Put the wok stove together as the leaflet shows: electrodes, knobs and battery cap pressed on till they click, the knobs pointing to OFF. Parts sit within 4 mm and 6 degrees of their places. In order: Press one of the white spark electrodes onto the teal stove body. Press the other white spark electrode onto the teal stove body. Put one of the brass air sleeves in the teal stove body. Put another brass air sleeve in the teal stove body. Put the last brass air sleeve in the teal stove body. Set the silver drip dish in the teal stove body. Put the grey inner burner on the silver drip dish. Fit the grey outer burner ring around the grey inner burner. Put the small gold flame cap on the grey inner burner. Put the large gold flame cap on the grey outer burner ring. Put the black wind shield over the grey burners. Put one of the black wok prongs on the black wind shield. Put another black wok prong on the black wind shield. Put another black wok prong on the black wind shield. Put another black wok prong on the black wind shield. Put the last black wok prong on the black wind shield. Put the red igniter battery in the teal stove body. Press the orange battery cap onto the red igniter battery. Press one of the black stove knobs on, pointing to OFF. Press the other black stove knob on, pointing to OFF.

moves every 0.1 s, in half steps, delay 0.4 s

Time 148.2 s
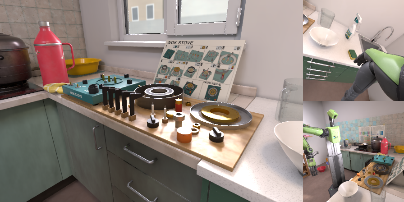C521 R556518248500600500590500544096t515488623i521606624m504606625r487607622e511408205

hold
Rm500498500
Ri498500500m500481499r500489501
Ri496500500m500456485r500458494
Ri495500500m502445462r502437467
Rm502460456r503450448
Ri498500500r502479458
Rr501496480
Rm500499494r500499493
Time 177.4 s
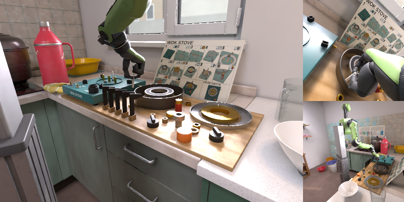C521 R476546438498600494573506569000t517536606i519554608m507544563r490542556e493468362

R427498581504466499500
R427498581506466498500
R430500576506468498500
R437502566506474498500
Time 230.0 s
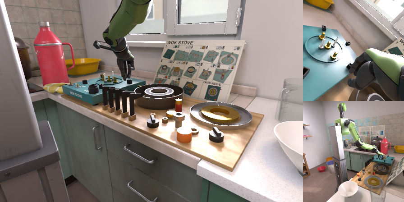C521 R466547458504600506522493597016t515531624i523561625m506563625r490540565e493470372

Rt500498501 B500500436
R502500499 B500500430
B499500426
B499500426
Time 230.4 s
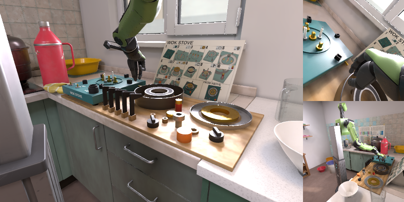C521 R483547451504600505533493594014t515532624i524561625m506562625r490540566e498470365

B499500427
B500500431
B500500438
B499500448
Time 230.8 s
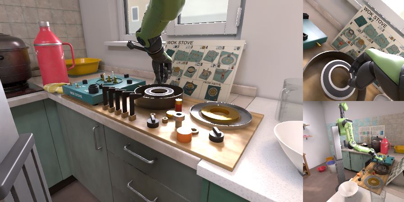C521 R511548434505600504552493585016t515531625i524562625m506562625r490540566e507470346

R499498502 B499500458
B499500470
B499500483
R497500505
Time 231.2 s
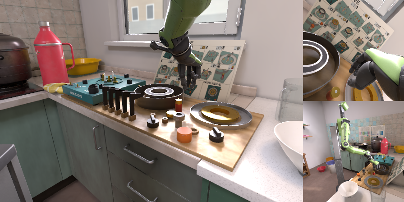C521 R533548412506600503568493573016t515531625i524562625m506562625r490540566e511470326

hold
hold
hold
hold
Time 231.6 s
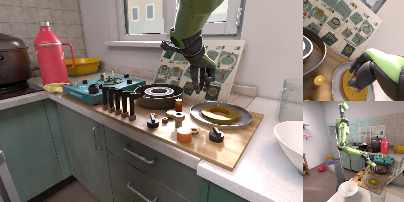C521 R540547402506600503574493567016t515531625i524562625m506562625r490540566e512470317

R500504492
R499510482
R500518465499498502500
R500528450499496504500
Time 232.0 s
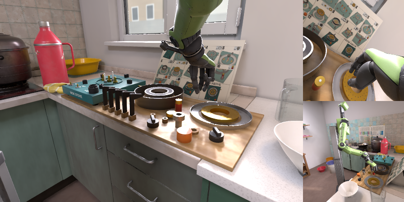C521 R540547403506600503574493567016t515531625i524562625m506562625r490540566e512470317

R502538435497494505500
R503542429497494505500
R502542435498494507500
R502538448
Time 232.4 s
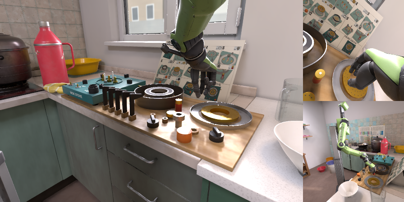C521 R539550399505600502573495568016t515531625i524562625m506562625r490540566e512469314

R502528464499498502500
R500518479
R499510490
R499502496500500500500
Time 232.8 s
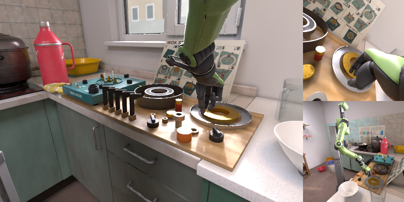C521 R540558384501600501570499571016t515531625i524562625m506562625r490540566e512467307

hold
hold
R499510496500496500500
R500520492499492498500t500505500i500496500m500497501
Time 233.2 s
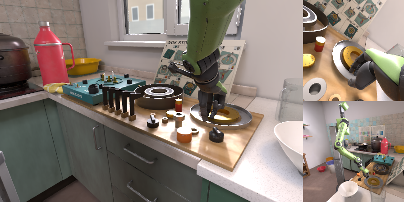C521 R540563379499600500569501572016t515531625i524562625m506562625r490540566e511467306

R500524494t500506500m500496501
R500522500500498500500t500506500i500495500m500495500
R499514502t500506500i500495500m500494500
Rt500505500i500495500m500494500
Rt500501499i500495500m500495500
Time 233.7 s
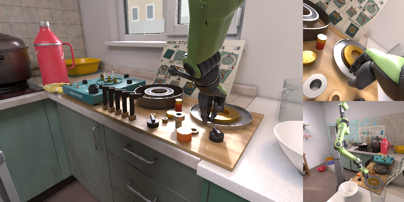C521 R540564378499600500568501573015t515531625i524562625m506562625r490540566e510468306

Rt501509497i499497499m500497498
Rt503524491i498491496m499491495r500501498
R499504496t505537482i496486493m499486491r500500497
Rt506540478i496483492m499483490r500500497
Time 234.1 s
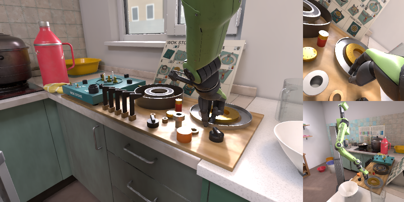C521 R540568378500600500566500575002t515538625i524556625m506555625r490540566e508470307

Ri496483491r500500497
R501500498i497482491m501482489r500500497
R500494500r500500497
R498482501t504539478i492484492m499483490r500500497
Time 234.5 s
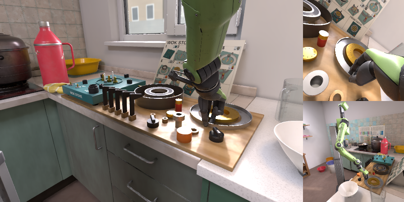C521 R540568378500600500566500575000t515540625i523553625m505553625r490540564e508470307

R501466502502498499500
R504454505501498498500r500501497
R509438510501500498500
R513428515503500497500
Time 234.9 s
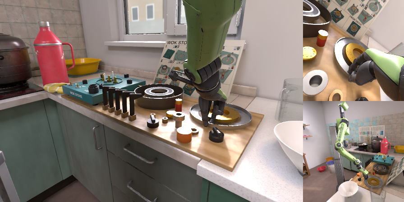C521 R541568378500600500567500574000t516540625i527552625m506553625r490540560e509470307

R516428520503498497500m498482488r500501499
R519432522503500497500
R519434515503500497500t506536479i491483491m498479486r499502499
R519434509501500498500t508535480m498476485
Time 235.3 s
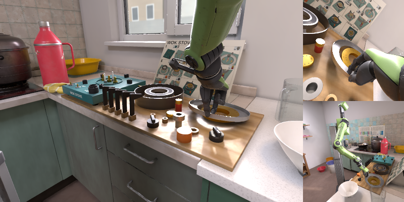C521 R542558379501600500567499575000t516540625i528552625m507554626r490541557e515462304

R510438506498500499500t509534481i492482491m498474484
R499444504
R493458504496500501500
R491474505
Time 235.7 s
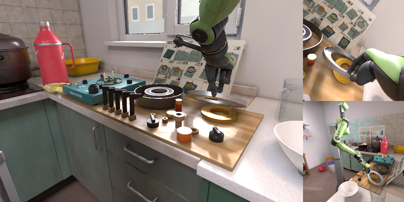C521 R546543383503600503566496575000t512543623i527553625m506558627r490542556e527448305

R492488502t511532482i495480490
R496496501
hold
hold
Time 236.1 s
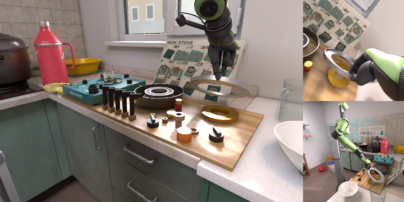C521 R546531383503600501566497575000t512544623i524554625m507558627r489543555e537430313

hold
Rt511532482m497474483
hold
R499500502
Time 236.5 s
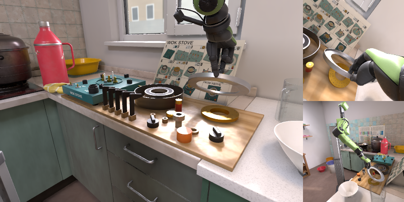C521 R545529383503600500566498575000t512544623i525554625m507558627r489543555e538427315

hold
Rt512532482i494480489m497474482
hold
hold
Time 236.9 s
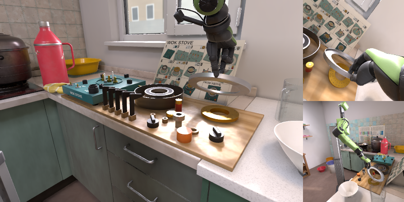C521 R545529383503600500566498575000t512544623i525554625m507557627r489543555e538427315

R488498508504500499500
R471494514t513532482m497474482
R447490525505498496500
R425486536507496496500
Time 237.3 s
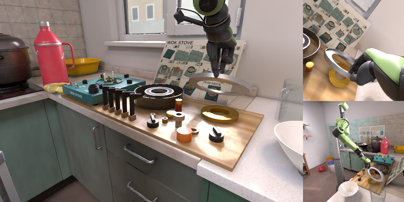C521 R545529383503600500566498575000t513544623i524554625m507557627r489543555e538428315

R409486547507496496500
R404486556505494496500
R406486564504490499500
R411486569502488499500
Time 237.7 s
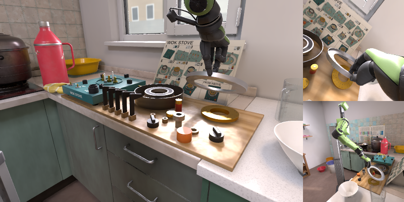C521 R539529386504600502566496575000t513544623i524555625m506557626r489543555e536433312

R419486573502486499500
R424484578502484501500
R430482582502484501500t511532482i495477488
R433480586500482500500
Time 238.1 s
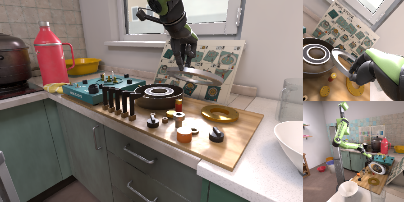C521 R519526397505600505562493578000t515543623i524556626m506556626r489543555e521457307

R437480586500480500500
R440480588502480499500
R440480588502478501500
R438480588502478501500
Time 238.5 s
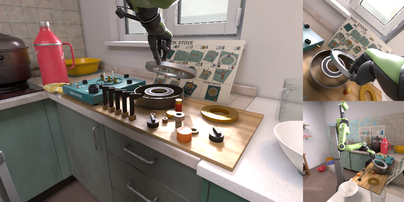C521 R504523412504600506555493583000t515543623i524556626m506556626r489543555e502477317

R435482587502476499500
R433484586502476499500t511531483
R427488581502474499500
R424494578502474499500
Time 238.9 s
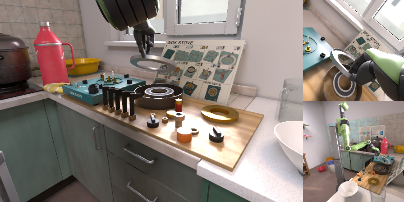C521 R488519434503600506540493592000t515543623i524556626m506556626r489543555e485487336

R419500573500472500500
R415508566498470499500
R414516558496472499500
R421522545495474497500
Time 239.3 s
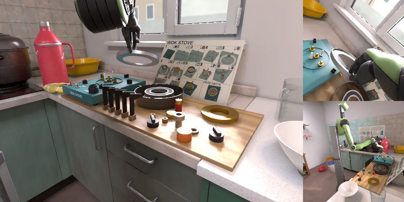C521 R475516451501600507524493597000t515543623i524556626m506556626r489543555e471487354

R442518529497480497500
R465512514498488499500
R482504503500494500500
hold
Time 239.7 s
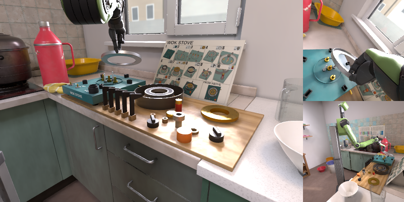C521 R457517466501600504503496600000t515543624i524556626m506555626r489543555e458482369

hold
Rt509531484i495476488
hold
hold
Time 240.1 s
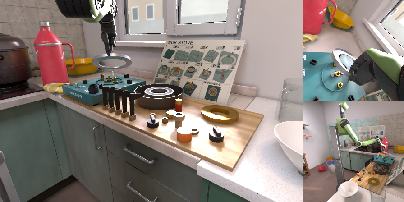C521 R446521472502600501489499599000t516543624i524556626m506555626r489543555e453479375

hold
R501498498t506532483
Rt502532483m498480486
Rt497531484m499485489
